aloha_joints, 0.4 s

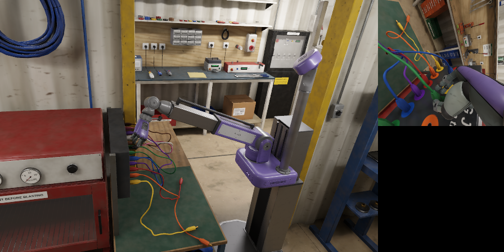R joints -1 112 261 26 -83 -98, 834 82 401, 52 -19 -83, 3 98 -21, 20, tips 14 29 121, 25 64 123, 7 65 122, -8 29 64, -18 31 56. Torso joints 703. Base. Camera 967 1343 1157, -28 -85 -45, -96 28 8
[-0.017, 1.953, 0.261, 0.447, -1.454, -1.702, 0.22, 0.014, 0.029, 0.121, 0.025, 0.064, 0.123, 0.007, 0.065, 0.122, -0.008, 0.029, 0.064, -0.018, 0.031, 0.056, 0.703, 0.000, 0.000, 0.000]

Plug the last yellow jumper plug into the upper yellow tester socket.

[-0.066, 2.026, 0.194, 0.255, -1.374, -1.300, 0.35, 0.015, 0.024, 0.122, 0.024, 0.071, 0.123, 0.006, 0.071, 0.123, -0.009, 0.031, 0.074, -0.018, 0.032, 0.069, 0.703, 0.000, 0.000, 0.000]
